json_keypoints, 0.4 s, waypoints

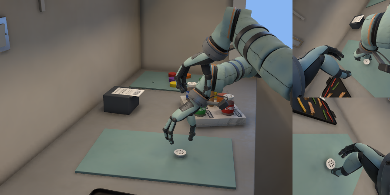R 626 53 63, 1 1 -100, 87 49 1, 47, tips 12 10 105, 20 69 106, 5 69 105. L 583 115 240, 1 0 -100, -96 26 -1, 47, tips 13 -10 104, 20 -69 105, 6 -69 106. Base. Camera 458 956 530, 27 -90 -35, -96 -29 -1
{"right": {"points": [624.4, 52.2, 183.3, 596.4, 36.9, 62.9, 654.7, 69.8, 63.7], "thumb": [12.3, 9.5, 104.5], "index": [20.2, 69.2, 105.8], "middle": [5.1, 69.0, 105.3]}, "left": {"points": [581.7, 114.5, 359.6, 551.2, 123.3, 239.2, 615.5, 105.8, 240.0], "thumb": [12.6, -9.8, 104.4], "index": [20.5, -68.7, 105.1], "middle": [5.8, -69.4, 105.5]}, "base": [0.0, 0.0, 0.000]}

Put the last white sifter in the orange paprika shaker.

{"right": {"points": [624.7, 59.0, 183.3, 596.6, 43.2, 62.9, 654.9, 76.1, 63.6], "thumb": [12.6, 9.5, 104.5], "index": [20.2, 69.1, 105.8], "middle": [5.4, 69.4, 105.2]}, "left": {"points": [581.4, 123.8, 359.6, 551.1, 131.7, 239.1, 614.8, 113.8, 240.1], "thumb": [12.6, -9.7, 104.4], "index": [20.4, -68.4, 105.1], "middle": [5.8, -69.8, 105.5]}}
